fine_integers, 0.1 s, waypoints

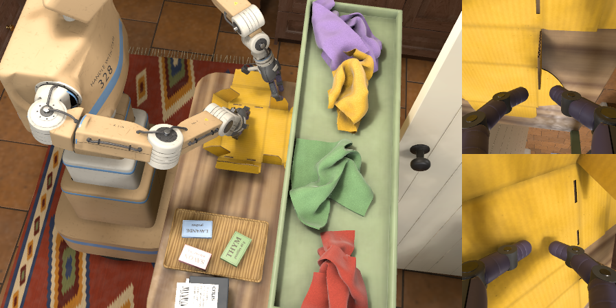R 493 26 24, 17 53 -83, 24 79 56, 18, tips 0 -16 144, 0 18 146. L 598 118 90, 41 -11 -91, -3 99 -14, 22, tips 0 19 146, 0 -19 146. Base. Camera 581 -975 1646, -6 48 -88, 99 15 1
49340,2574,2402,4391,28836,8746,1759,0,-1608,14437,0,1810,14640,59839,11788,8982,-767,27182,-1795,2185,0,1943,14584,0,-1901,14639,0,0,0

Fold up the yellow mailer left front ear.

48987,2248,1290,4444,28932,8629,4591,0,-4414,14942,0,1847,14651,59848,11733,8807,-774,27160,-1798,2187,0,1800,14504,0,-1915,14634,-3,-18,-4
